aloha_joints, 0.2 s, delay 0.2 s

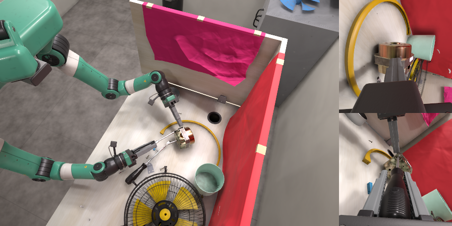R joints -21 7 89 -109 35 -117, 429 108 824, 58 81 -10, 59 -34 73, 32. L joints 28 24 90 -128 82 -143, 507 253 828, 70 -51 -50, 44 -24 87, 0. Torso joints 153. Base. Camera 641 -186 1714, -20 46 -86, 92 39 0
[0.487, 0.416, 1.568, -2.231, 1.425, -2.488, 0.00, -0.369, 0.127, 1.562, -1.911, 0.617, -2.045, 0.40, 0.153, 0.000, 0.000, 0.000]

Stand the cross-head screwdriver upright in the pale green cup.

[0.487, 0.416, 1.569, -2.231, 1.425, -2.488, 0.00, -0.363, 0.114, 1.581, -1.915, 0.624, -2.039, 0.28, 0.153, 0.000, 0.000, 0.000]
